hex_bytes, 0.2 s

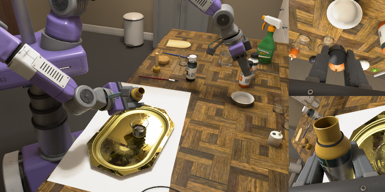R -28 511 730, 68 39 62, 30 62 -73, 46. L 378 473 852, 50 86 -13, 21 3 98, 29. Camera 1361, 0 57 82, 100 0 0

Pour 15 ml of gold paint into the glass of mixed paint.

75182F79B86378298594189D8349868167CE892FF1
